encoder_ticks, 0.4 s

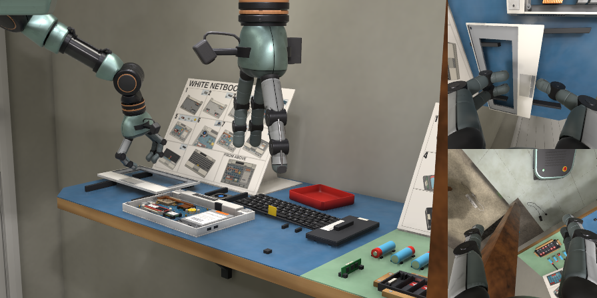R joints -32 121 128 -89 47 136, 364 -366 304, 0 0 -100, 0 100 0, 126, tips 0 -75 146, 12 74 147, -12 74 147. L joints -34 60 97 43 -52 46, 302 547 74, 14 16 -98, -83 -51 -21, 40, tips 0 29 130, 12 -27 131, -12 -27 131. Torso joints 941. Base. Camera 150 -1132 467, 21 96 -20, 98 -21 0
1686,3420,3503,1041,2583,3597,126,0,-75,146,12,74,147,-12,74,147,1657,2728,3146,2543,1451,2568,40,0,29,130,12,-27,131,-12,-27,131,941,0,0,2048

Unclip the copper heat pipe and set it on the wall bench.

1684,3423,3501,1043,2580,3595,126,0,-75,146,12,74,147,-12,74,147,1704,2516,3276,2215,1353,2650,22,0,20,130,12,-16,131,-12,-16,131,941,0,0,2048
